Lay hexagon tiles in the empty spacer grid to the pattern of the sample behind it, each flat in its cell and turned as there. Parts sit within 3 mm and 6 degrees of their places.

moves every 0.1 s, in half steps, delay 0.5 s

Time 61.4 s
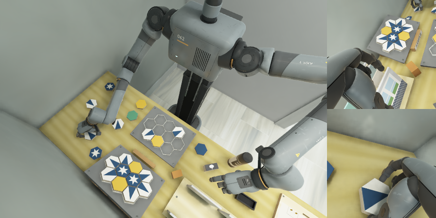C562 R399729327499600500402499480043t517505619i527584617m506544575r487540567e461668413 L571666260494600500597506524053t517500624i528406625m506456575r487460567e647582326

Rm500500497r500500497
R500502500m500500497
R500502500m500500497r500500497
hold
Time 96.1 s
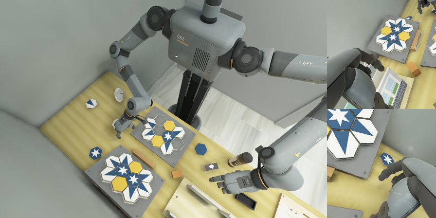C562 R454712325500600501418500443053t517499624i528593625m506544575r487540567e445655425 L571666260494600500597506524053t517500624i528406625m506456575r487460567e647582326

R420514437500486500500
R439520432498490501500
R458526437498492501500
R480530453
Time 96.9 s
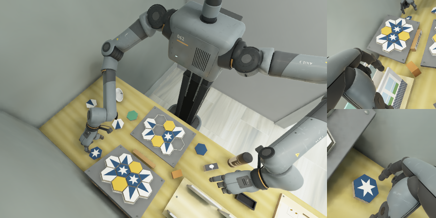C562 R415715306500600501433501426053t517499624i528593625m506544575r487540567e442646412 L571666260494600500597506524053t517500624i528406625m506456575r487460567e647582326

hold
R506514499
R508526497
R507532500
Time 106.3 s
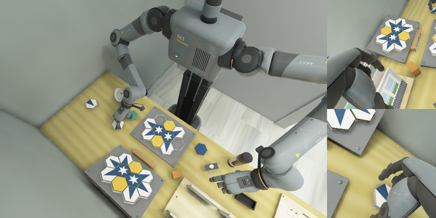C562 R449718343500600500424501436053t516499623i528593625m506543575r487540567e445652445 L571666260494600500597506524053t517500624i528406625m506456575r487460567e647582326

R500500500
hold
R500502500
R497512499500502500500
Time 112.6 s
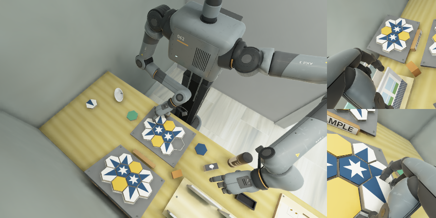C562 R506723353489599496405488473040t517509619i527586620m506545564r486543557e479679432 L571666260494600500597506524053t517500624i528406625m506456575r487460567e647582326

R500488500501500497500t500498503i500501503e516506514
R498478501504498488500t500500504i500501504e517504520
R489468502510500478500t500499502i500503503m500500501e521504527
R468464506508500483500t500495502i500504502m500499505r500499504e522502536
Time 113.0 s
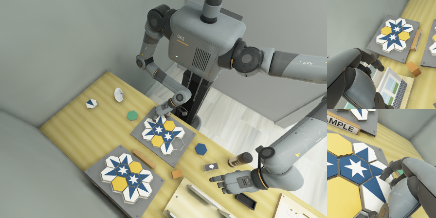C562 R506723353489599495405488473040t517509619i527587620m506545564r486543557e479680432 L571666260494600500597506524053t517500624i528406625m506456575r487460567e647582326

R444464512t500494501m500499507r500497506e503498538
R420472519500500500500t500494500m500499507r500497507e473488543
R403480523m500500506r500499506e453478546
R394488524t500498500r500500504e448470549
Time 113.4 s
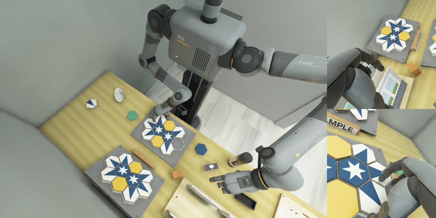C562 R506720353495600498404494473043t517507622i527589623m506545564r486543557e483681435 L571666260494600500597506524053t517500624i528406625m506456575r487460567e647582326

R394492524e451468550
R396494525m500500501e455466549
R397494524m500500501r500500501e459462547
R396496525e461460543
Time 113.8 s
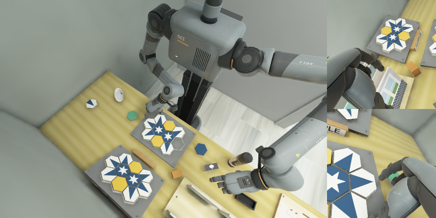C562 R493713356500600500404500473050t517501624i528593625m506543571r487540563e483680443 L571666260494600500597506524053t517500624i528406625m506456575r487460567e647582326

R396498525e466460540
R396500525500502500500e470460538
R393498525e471460532
R396500525e473462529
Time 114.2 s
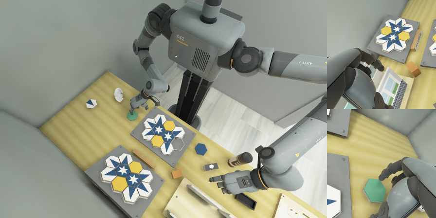C562 R470712361500600500404500473052t517500624i528593625m506543574r487540566e473673454 L571666260494600500597506524053t517500624i528406625m506456575r487460567e647582326

R396500525e475462525
R397500524e479464520
R394500524e479468516
R394502524e480472510
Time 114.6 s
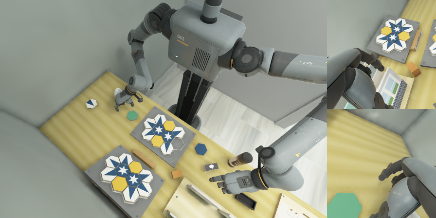C562 R448711367501600500404501473052t517500624i528593625m506544575r487540567e465664463 L571666260494600500597506524053t517500624i528406625m506456575r487460567e647582326

R396504525e480474506
R396506525e480476498
R397510524e481482493
R410518521e484490489
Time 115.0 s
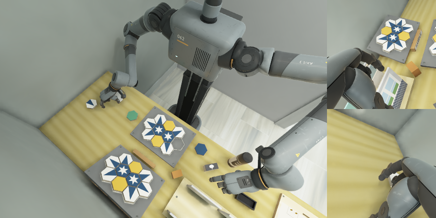C562 R425712372501600500404501473052t517500624i528593625m506544575r487540567e460656468 L571666260494600500597506524053t517500624i528406625m506456575r487460567e647582326

R423524517e489498486
R453530511e496506486
R482532504e503512489
R497522502e504510495
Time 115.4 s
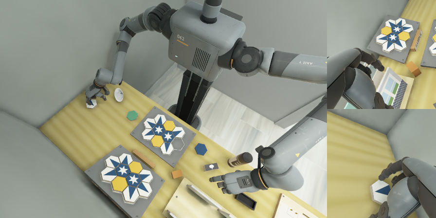C562 R402713377501600501404501473052t517500624i528593625m506544575r487540567e455651469 L571665260494600500597506524053t517500624i528406625m506456575r487460567e647582326

Re502504499
hold
hold
R501514502500502500500
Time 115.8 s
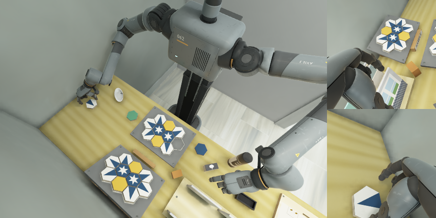C562 R389719381501600501404501473052t517500624i528593625m506544575r487540567e452650466 L570666260494600500597506524053t517500624i528406625m506456575r487460567e647582326

R504526502500504500500
R503532501
R501530502
R500524500
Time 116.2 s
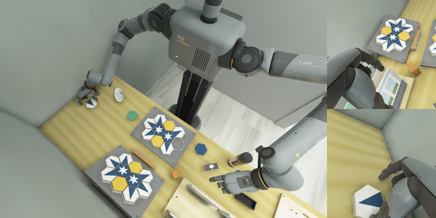C562 R389720381500600500404500473052t517500624i528593625m506544575r487540567e453651465 L571666260494600500597506524053t517500624i528406625m506456575r487460567e647582326

R500514500
R500508500
hold
hold
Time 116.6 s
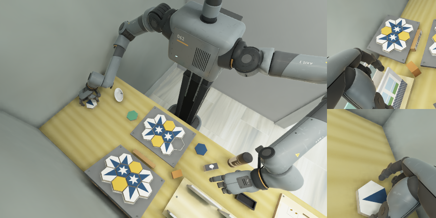C562 R389726381501600501403501475052t517500624i528593625m506544575r487540567e454653464 L571666260494600500597506524053t517500624i528406625m506456575r487460567e647582326

hold
R500500500500500500500
Rt500504499i499494497
Rt500504498
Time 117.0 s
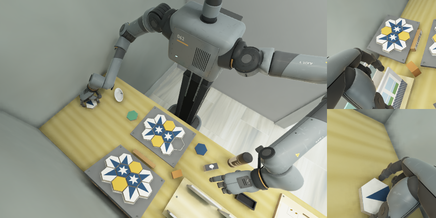C562 R389728381500600500403500475052t517500624i528593625m506544575r487540567e455655463 L571666260494600500597506524053t517500624i528406625m506456575r487460567e647582326

Rt500505497i499493494
R500500500t500506493i500496493
Rt500505493i500496493
R500500500t500504498i500500501
Rt500503504i499496503m500500499r500500499
Rt500506505i499491503m500500497r500500497
Rt501507503i499489500
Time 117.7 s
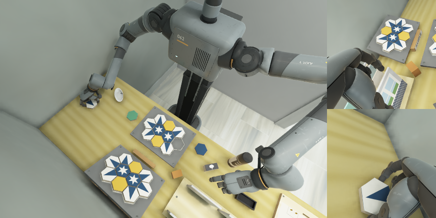C562 R389729381500600500403500475043t517504621i527585620m506544575r487540567e455655463 L571666260494600500597506524053t517500624i528406625m506456575r487460567e647582326

Rt501509500i499491498m500500497r500500497
Rt502510498m500500497r500500497
Rm500500497r500500497
Rm500500497r500500497
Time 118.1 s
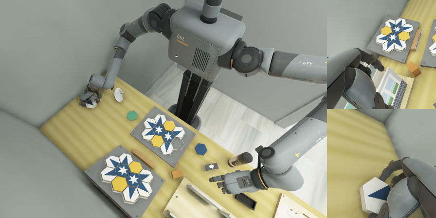C562 R389729381500600500403500475042t516506620i527585619m506544574r487540566e455655463 L571666260494600500597506524053t517500624i528406625m506456575r487460567e647582326

R500500500
Rm500500497r500501497
hold
hold
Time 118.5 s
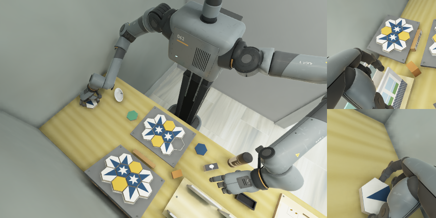C562 R389729381500600500403500475041t516506620i527584619m506544570r487540562e455655463 L571666260494600500597506524053t517500624i528406625m506456575r487460567e647582326

Rt501508500m500500497r500501498e487484501
Re469460503
Re458444500
Rm500501499r500501499e457440496
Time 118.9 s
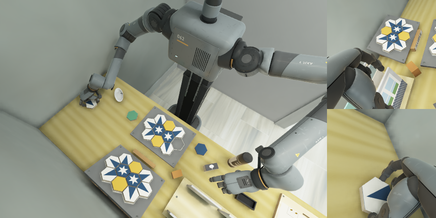C562 R389729381500600500403500475040t517508620i527585619m506544567r487541559e455655463 L571666260494600500597506524053t517500624i528406625m506456575r487460567e647582326

Re461444491
R499498503e465444489
Re467446485
Re471450483
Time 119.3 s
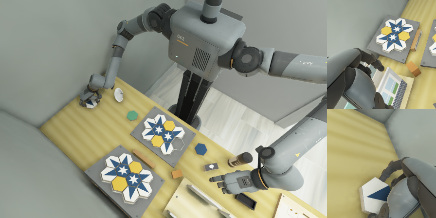C562 R389729381500600500403500475041t517507620i527584618m506544564r487542557e452651464 L571666260494600500597506524053t517500624i528406625m506456575r487460567e647582326

R501500502e474454481
Re477456479
R498498501e480458479
R498498501e482462478
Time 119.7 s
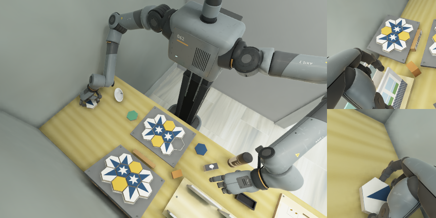C562 R389729381500600500403500475041t517507620i527584618m506545563r486543556e444639462 L571666260494600500597506524053t517500624i528406625m506456575r487460567e647582326

R499500503500502500500e483466477
R500498500e486464478
Re487468475
Re487470472
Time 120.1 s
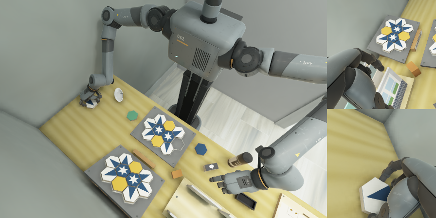C562 R389729381500600500403500474041t517507620i527584618m506545563r486543556e438629458 L571665260494600500597506524053t517500624i528406625m506456575r487460567e647582326

R501490502
R503476501
R521466492
R546462479
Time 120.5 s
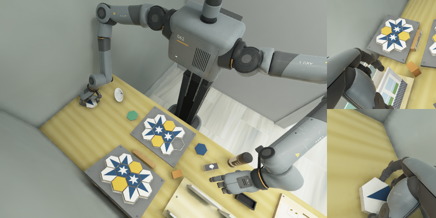C562 R389729381500600500403500475041t517507620i527584618m506545563r486543556e434622453 L571665260494600500597506524053t517500624i528406625m506456575r487460567e647582326

R570468468
R588478459
R596486454502498499500
R598490453
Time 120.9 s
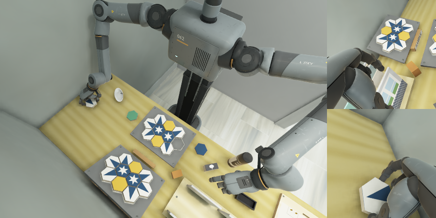C562 R390726381500600500403500475041t517507620i527584618m506545563r486543556e433616451 L570666260494600500597505524053t517500624i528406625m506456575r487460567e647582326

R598494453e494522471
R597496456e493524462
R599496455e495532454
R597498456
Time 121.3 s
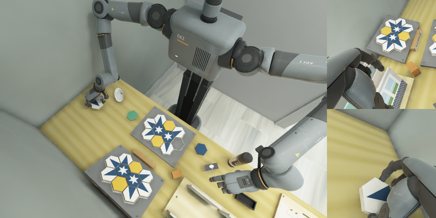C562 R405719374500600500403500475041t517507620i527584618m506545563r486543556e433614451 L571666260494600500597506524053t517500624i528406625m506456575r487460567e647582326

R596498454500498500500
R596498454
R599498455e509546435
R597498456e515546429
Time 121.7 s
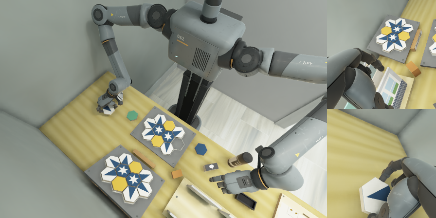C562 R426718364500600500403500474041t517507620i527584618m506545563r486543556e432619445 L571666260494600500597506524053t517500624i528406625m506456575r487460567e647582326

R599498455e521548428
R596500454e527548426
R596500454500498500500e535546424
R599500455e542546424
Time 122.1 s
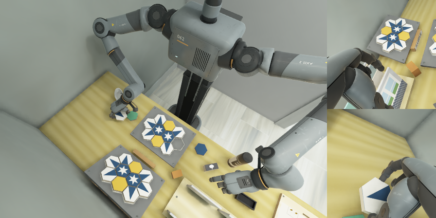C562 R447718354500600500404500474041t517507620i527584618m506545563r486543556e432629434 L571666260494600500597506524053t517500624i528406625m506456575r487460567e647582326

R597498456e548542425
R596500454e556540427
R596500454500498500500e561536428
R597500456e565524426
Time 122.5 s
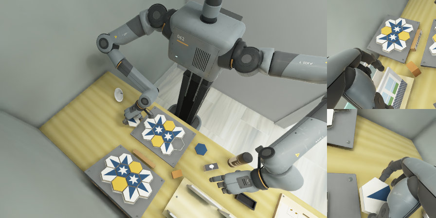C562 R468717344500600500404500474041t517507620i527584618m506545563r486543556e436639419 L571666260494600500597505524053t517500624i528406625m506456575r487460567e647582326

R597500456e568516427
R597500456e575514432
R597502456e580514440
R596502454e586512446
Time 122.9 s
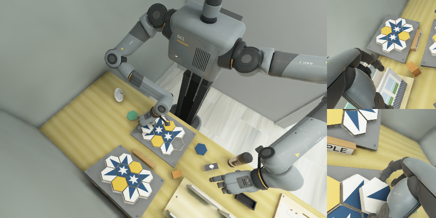C562 R489717334500600500404500473041t517507620i527584618m506545563r486543556e447648402 L571666260494600500597506524053t517500624i528406625m506456575r487460567e647582326

R591502457e585508454
R581502463499498498500e578504463
R562506471e561500473
R540512482e541494479
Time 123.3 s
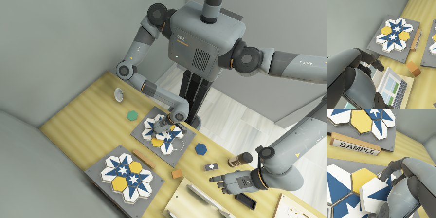C562 R510718325500600501404500472041t517507620i527584618m506545563r486543556e462653387 L571666260494600500597505524053t517500624i528406625m506456575r487460567e647582326

R520510490e521492484
hold
R498500501
hold
